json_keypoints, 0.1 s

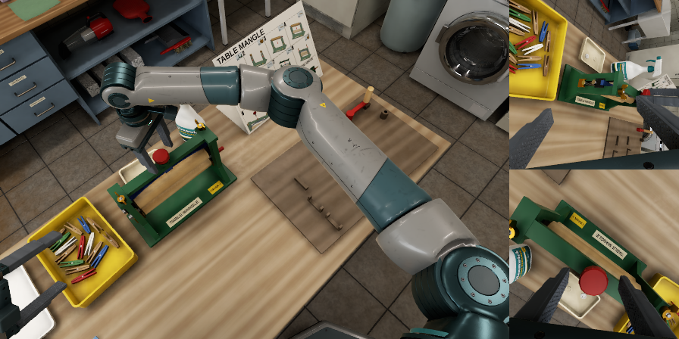R 725 -404 271, 0 0 -100, -1 100 0, 76. L 797 -76 299, 1 -79 -62, 1 -62 79, 128. Base. Camera 313 -73 994, 20 -45 -87, -94 -34 -4
{"right": {"points": [724.8, -404.6, 391.5, 725.0, -452.4, 271.4, 724.1, -356.3, 271.6]}, "left": {"points": [796.0, 17.9, 373.0, 798.1, -122.2, 357.1, 796.6, -30.8, 240.7]}, "base": [0.0, 0.0, 0.000]}

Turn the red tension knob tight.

{"right": {"points": [724.8, -404.3, 391.2, 724.9, -432.1, 271.2, 724.1, -376.0, 271.3]}, "left": {"points": [796.1, 18.0, 373.1, 798.1, -122.1, 357.1, 796.6, -30.7, 240.7]}, "base": [0.1, 0.0, 0.000]}
